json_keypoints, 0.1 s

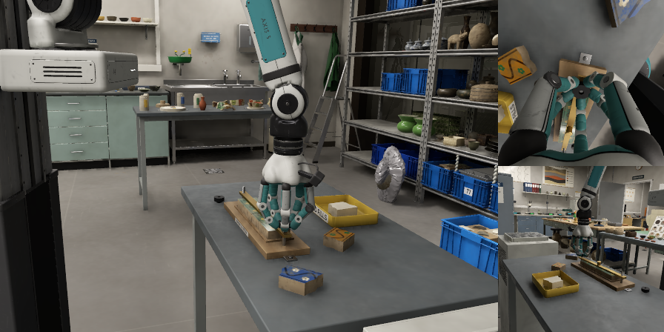R 524 -110 69, 0 0 -100, -90 44 0, 23, tips 0 -19 146, 19 -6 146, 12 16 146, -12 16 146, -18 -6 146. Base. Camera 406 -988 397, 4 97 -23, 100 -4 2
{"arm": {"points": [524.6, -110.6, 189.5, 543.8, -119.9, 69.4, 505.0, -100.7, 69.5], "thumb": [0.0, -18.8, 145.9], "index": [18.7, -6.0, 145.8], "middle": [11.6, 16.1, 145.7], "ring": [-12.3, 16.3, 146.2], "little": [-18.1, -5.7, 146.0]}, "base": [0.0, 0.0, 0.000]}

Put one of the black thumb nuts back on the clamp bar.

{"arm": {"points": [524.6, -110.0, 185.7, 537.0, -117.1, 65.7, 511.2, -104.4, 65.7], "thumb": [0.0, -7.8, 140.5], "index": [3.5, 0.7, 136.8], "middle": [1.7, 3.0, 136.7], "ring": [-0.4, 2.4, 137.0], "little": [-1.3, -2.3, 137.0]}}
